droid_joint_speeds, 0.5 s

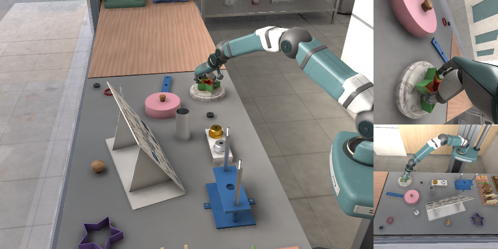R joints 41 61 58 21 -42, 630 -511 60, -14 -41 -90, 98 -15 -8, 37, tips 15 11 124, 15 81 125, 6 44 67. Torso joints 590. Base. Camera 387 964 873, 18 -80 -57, -98 -22 -1

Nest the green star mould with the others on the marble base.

[0.00, 0.02, -0.02, 0.00, -0.02, 0.65, 0.001, -0.007, 0.000, -0.001, 0.006, 0.000, 0.000, 0.000, 0.000, 0.000, 0.000, 0.000, 0.000]
